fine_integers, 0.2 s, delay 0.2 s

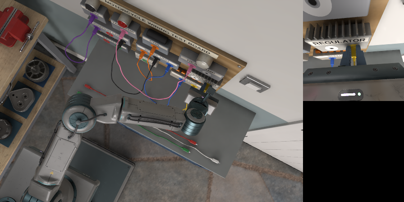R 693 -347 239, 74 -3 -67, -3 -100 1, 11. Base. Camera 397 -257 1335, 14 7 -99, 45 -89 0
69340,-34737,23885,28533,-276,12589,1124,0,0,0

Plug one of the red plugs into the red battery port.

69251,-34777,23875,28589,-328,12549,2329,-35,0,-13
